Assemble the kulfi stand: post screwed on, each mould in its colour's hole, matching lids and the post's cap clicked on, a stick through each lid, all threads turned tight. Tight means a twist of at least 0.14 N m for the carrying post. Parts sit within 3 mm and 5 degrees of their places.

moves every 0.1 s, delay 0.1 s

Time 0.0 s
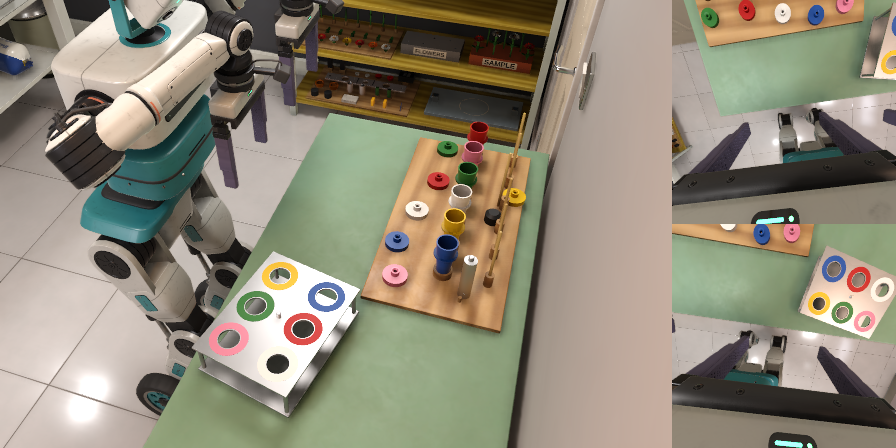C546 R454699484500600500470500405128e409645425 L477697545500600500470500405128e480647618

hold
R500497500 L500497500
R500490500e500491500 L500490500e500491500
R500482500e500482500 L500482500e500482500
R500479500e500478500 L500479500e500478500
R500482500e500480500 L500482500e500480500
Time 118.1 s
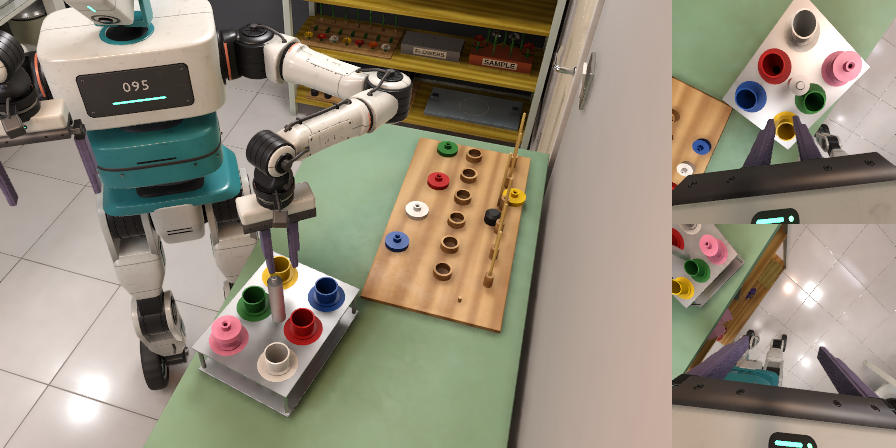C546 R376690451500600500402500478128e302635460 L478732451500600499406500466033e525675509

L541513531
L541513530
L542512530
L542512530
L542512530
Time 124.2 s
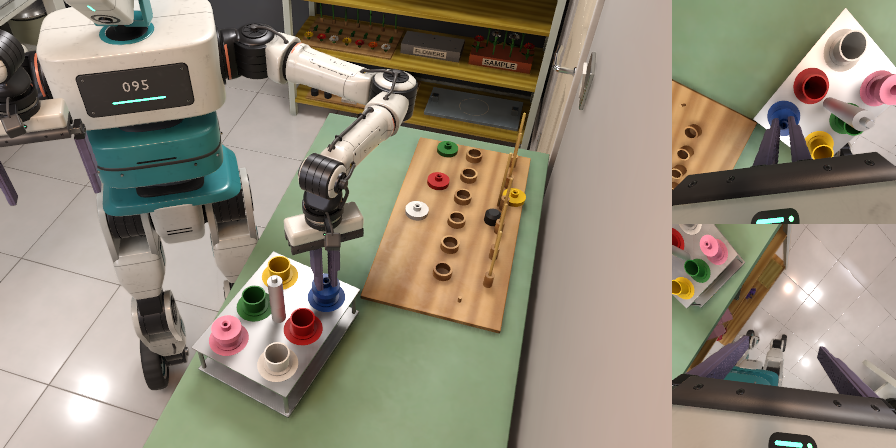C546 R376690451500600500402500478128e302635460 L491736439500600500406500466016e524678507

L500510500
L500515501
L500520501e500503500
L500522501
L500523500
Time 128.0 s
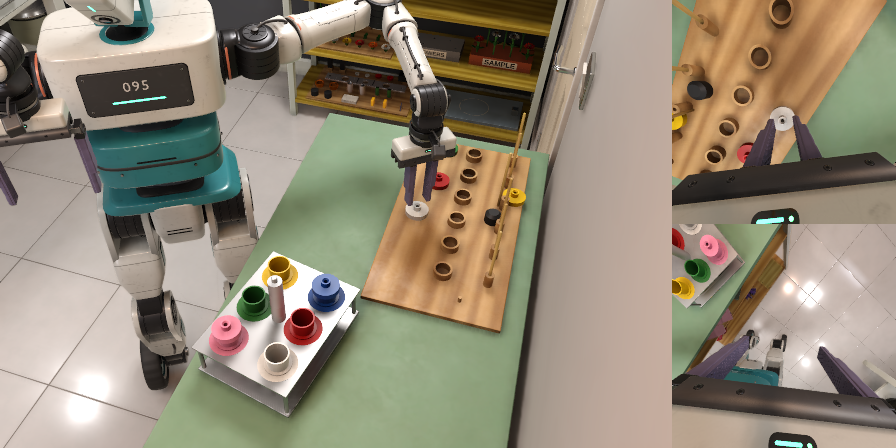C546 R376690451500600500402500478128e302635460 L543754514500600500406500466033e521670584

hold
hold
hold
L500507499
L500514499
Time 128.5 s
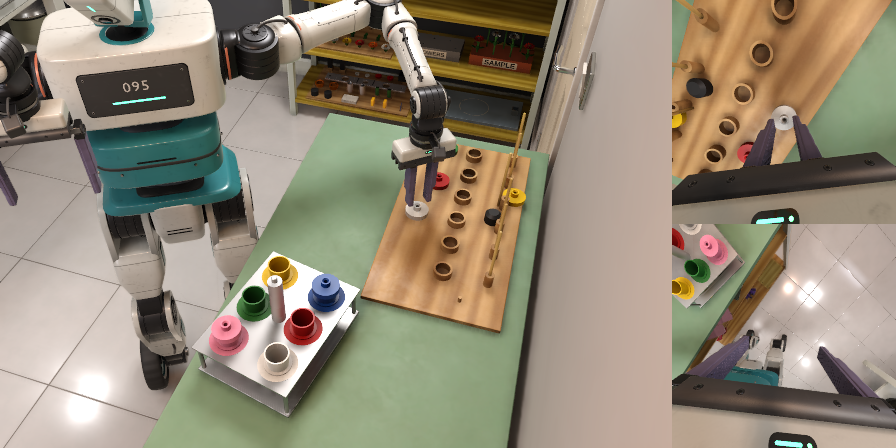C546 R376690451500600500402500478128e302635460 L543755514500600500406500465033e521670584

L500515500
L500511500
L500506500
hold
hold
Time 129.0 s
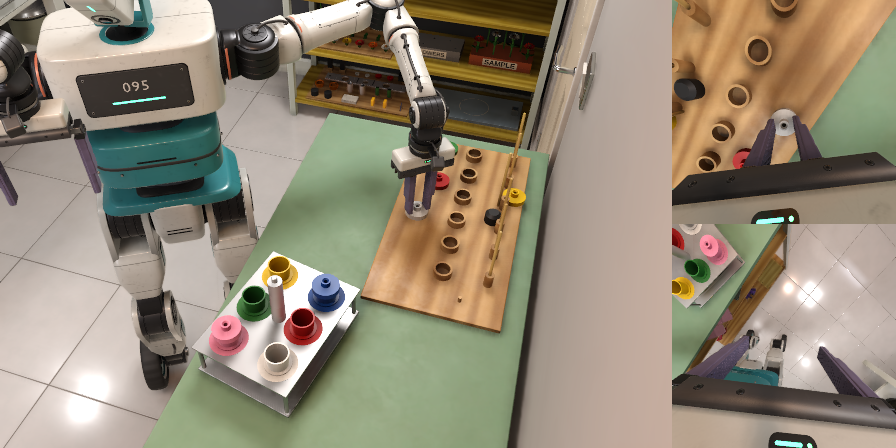C546 R376690451500600500402500478128e302635460 L543760514500600500406500465033e522670583

L500500500500500500478
hold
hold
hold
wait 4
L499485498
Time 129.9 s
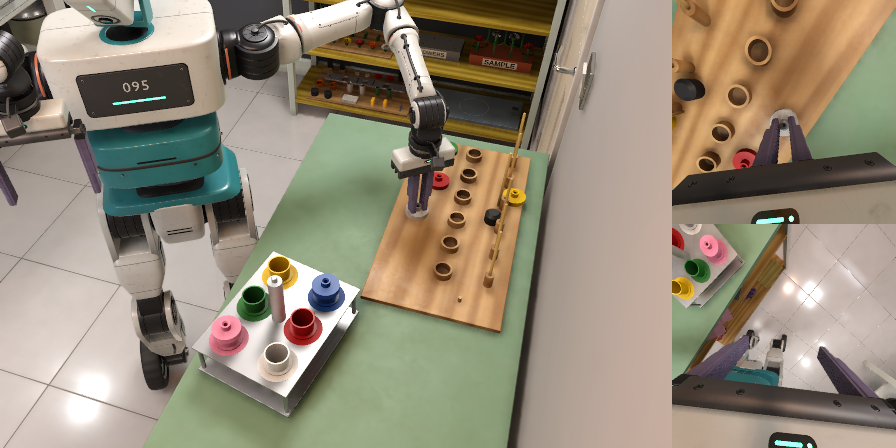C546 R376690451500600500402500478128e302635460 L543760514500600501406500465017e522670583

L497470494
L491466482
L486469469
L482477460500501500500
L481484455
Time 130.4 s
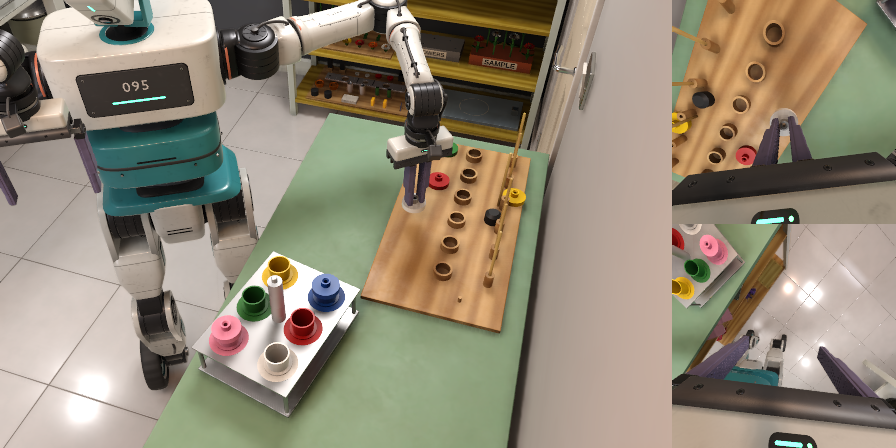C546 R376690451500600500402500478128e302635460 L536744499501600500406501466017e526671576

L480489453
L479493453
L479494453
L479494453
L479494453500501500500
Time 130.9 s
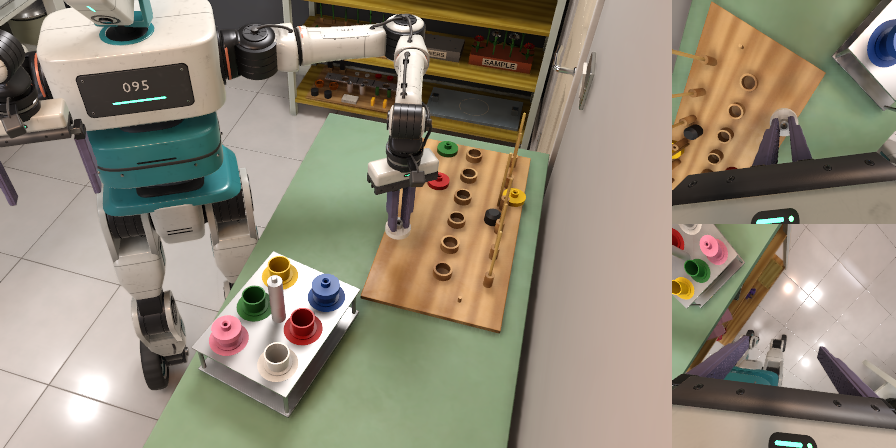C546 R376690451500600500402500478128e302635460 L526740476500600500406501466017e533676550

L479495453e499502450
L480495452499501500500
L480494452
L479494453
L479494453
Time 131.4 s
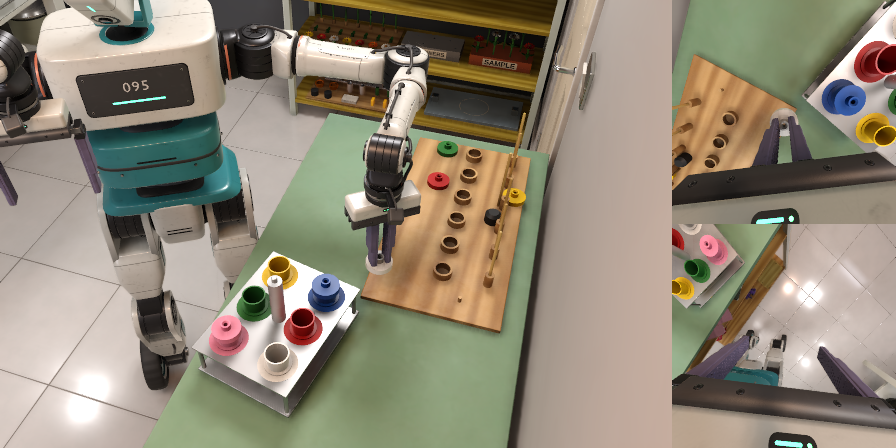C546 R376690451500600500402500478128e302635460 L515737450500600501405500467017e530677522

L479494453
L478494453
L476494454499501500500
L473494456e473493458
L470494459
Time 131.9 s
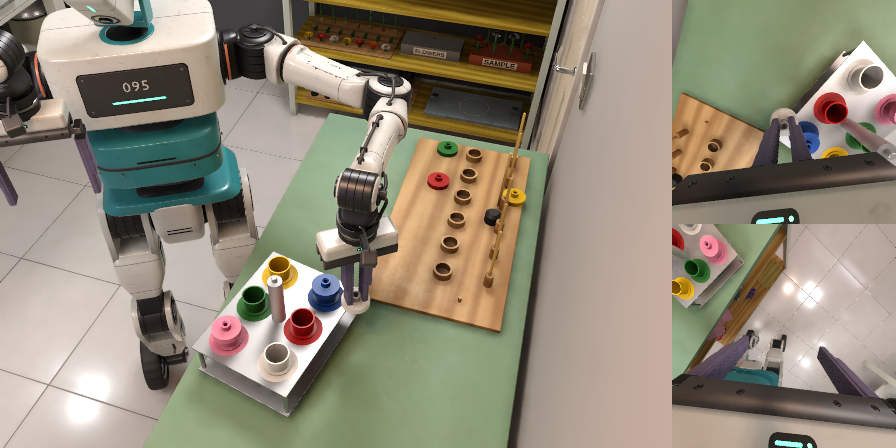C546 R376690451500600500402500478128e302635460 L502734424500600501405500468017e517676497

L467494462
L462495466
L458495471499501500500
L456496476
L457498480
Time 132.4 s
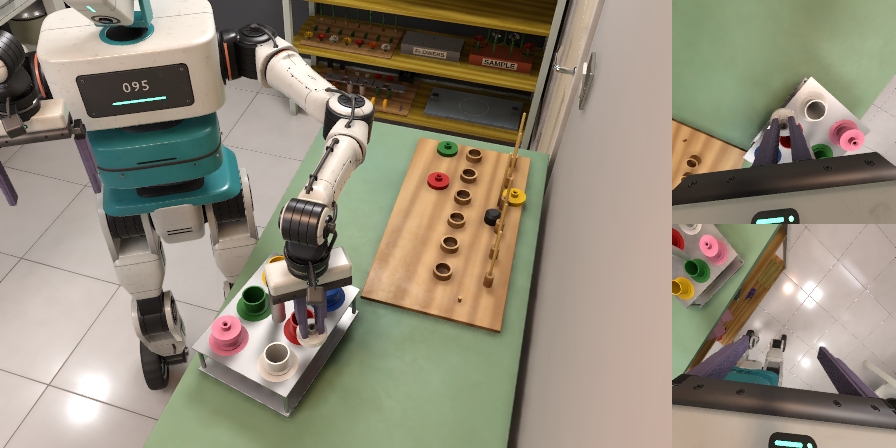C546 R376690451500600500402500478128e302635460 L481731407500600500405500469017e498674479

L467503486
L480507491
L492506496
L498502499
hold
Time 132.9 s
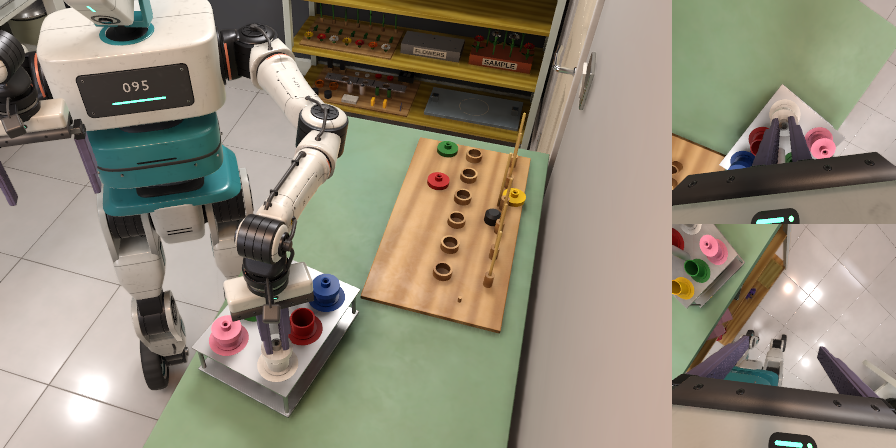C546 R376690451500600500402500478128e302635460 L471733402500600500405500469017e490674474

hold
hold
L500504500e500498500
L499508500
L499509500
L500508500
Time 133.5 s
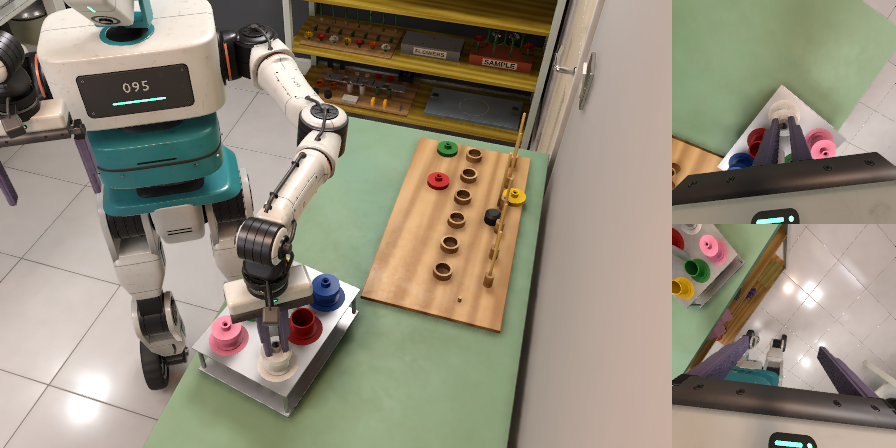C546 R376690451500600500402500478128e302636460 L471735402500600500405500469017e491675474

L500505500
hold
hold
L500506500
L500512500
L500518500
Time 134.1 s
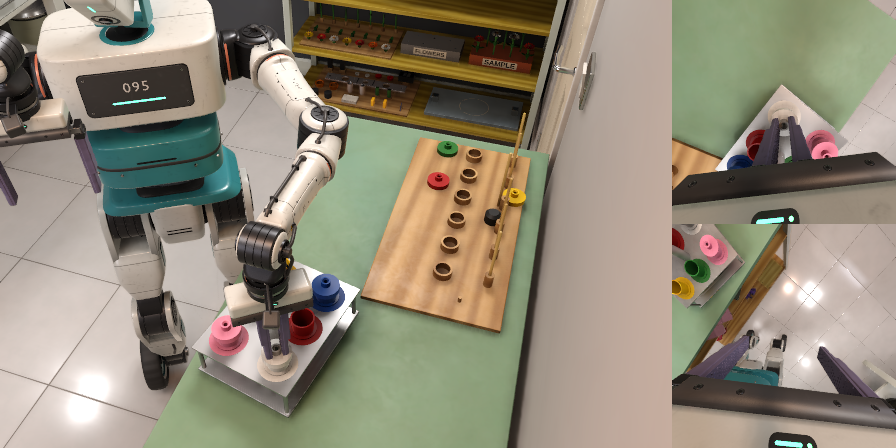C546 R376690451500600500402500478128e302636460 L471736402500600500405500469017e491676474

L500524500
L500527500
L500528500
hold
hold
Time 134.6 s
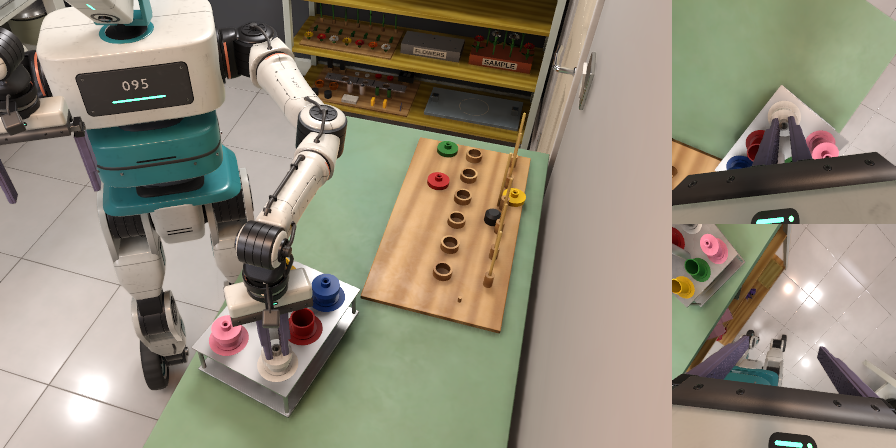C546 R375690452500600500402500478128e302636460 L471737402500600499405500469017e490676474

L500515500
L500503500502500500512
L500501500
hold
L500500501
hold
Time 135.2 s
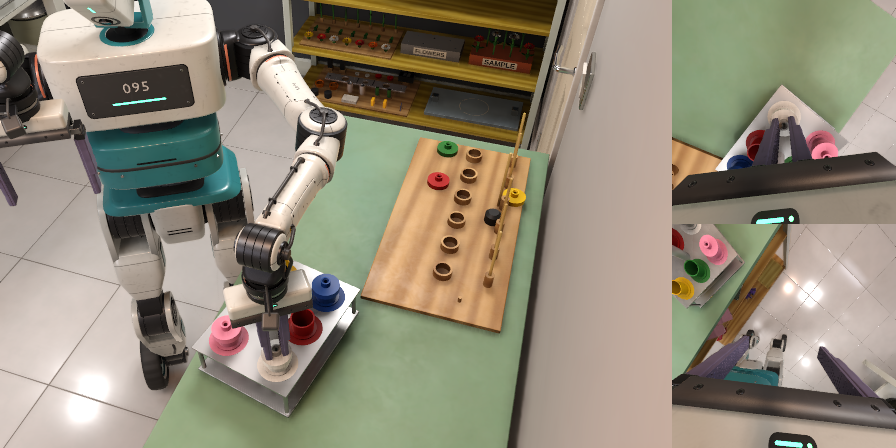C546 R376690451500600500402500478128e302636460 L471737402500600500405500469029e490676474

hold
hold
hold
L501486502
L504473506500500500504
L512472519e524486514
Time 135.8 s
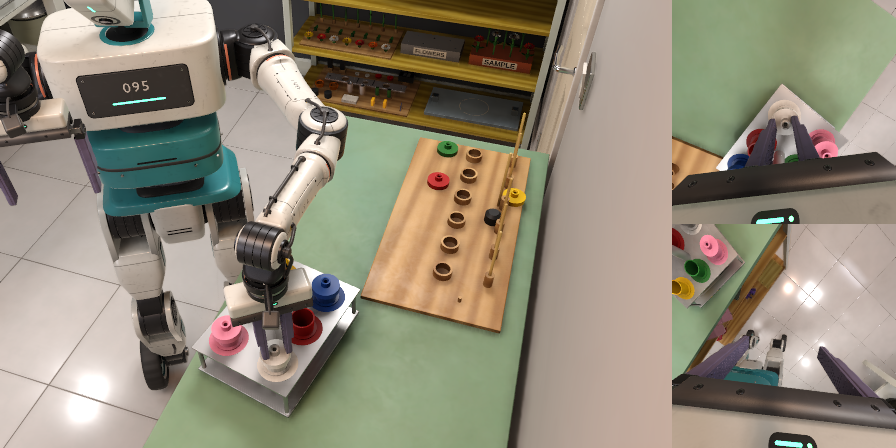C546 R376690451500600500402500478128e302636460 L471731403500600500405500469029e492673475

L521480532
L527490540
L528500544
L529507545
L529509545
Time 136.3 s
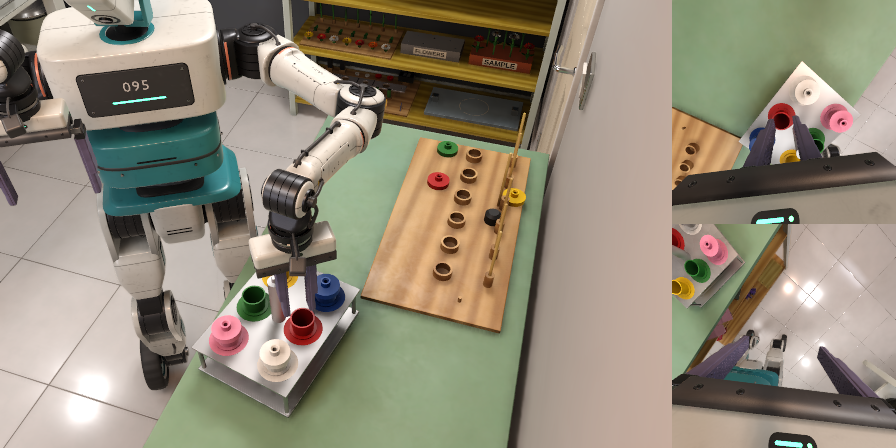C546 R376690451500600500402500478128e302635460 L483726422500600500405500469033e514673492

L529510545
L528511545
L528510545
L529510545e522500548
L529510544501499500500
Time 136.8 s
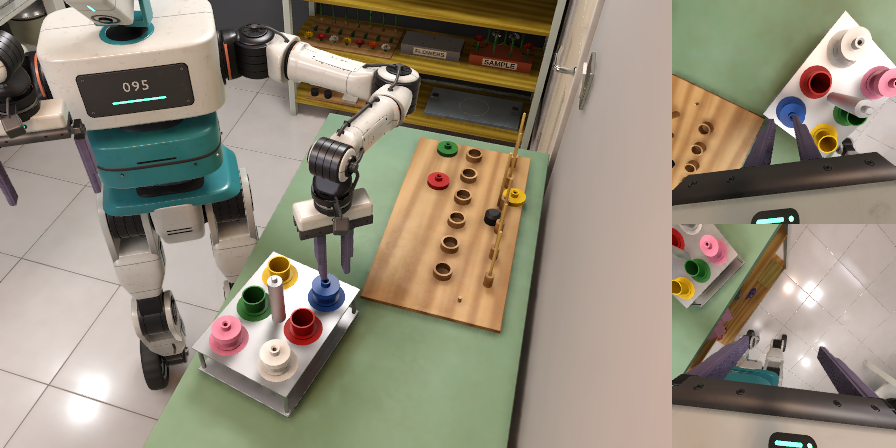C546 R376690451500600500402500478128e302635460 L499731446500600499405500469033e528676518

L528510544
L528510544
L528510544
L528509544
L528509544
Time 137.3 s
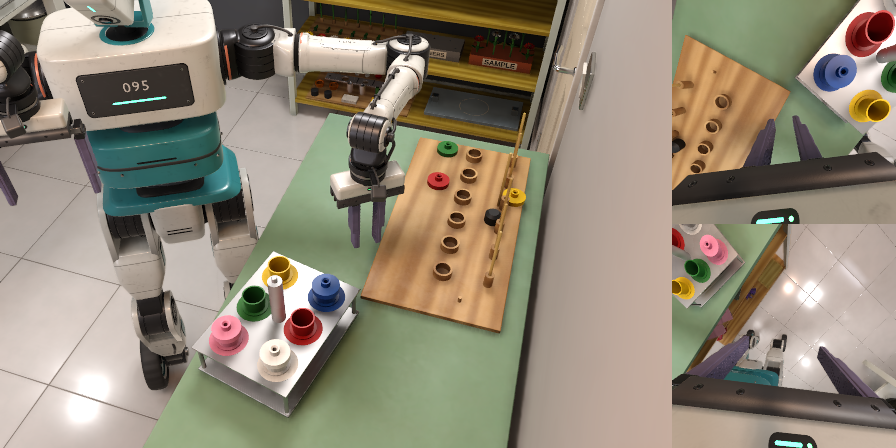C546 R376690451500600500402500478128e302636460 L514736471500600500405500468033e533676546

L528509543
L528509543
L529509544
L529510544
L528510544500499500500e484495540
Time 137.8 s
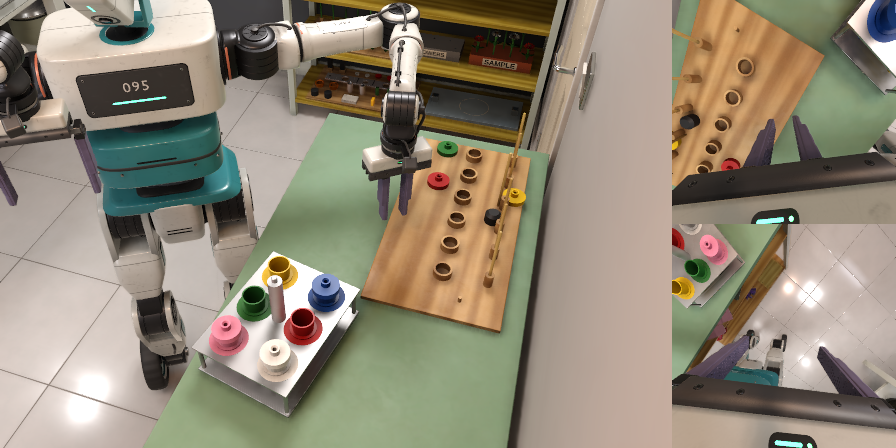C546 R376690451500600500402500478128e302636460 L531742497500600500405500468033e527672572

L528509543e482496539
L529509543e482496533
L529509544e482495529
L528509543e482495526
L528509543e483498523
